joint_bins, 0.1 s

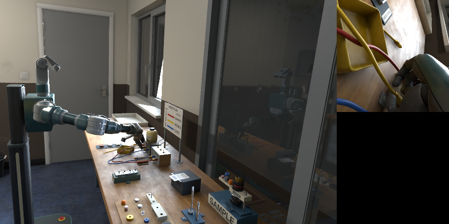R joints 83 42 -100 76 122 -35 -86, 669 -108 34, 46 4 -89, -1 100 4, 7, tips 17 31 106, 18 63 108, 6 44 74, -10 41 64, -21 39 59. Torso joints 632. Base. Camera 170 -1677 653, 40 90 -20, 92 -39 5

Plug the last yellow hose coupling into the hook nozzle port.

131 129 127 131 126 127 132 17 128 129 128 128 128 128 128 128 128 128 128 128 128 128 128 128 128 128 128
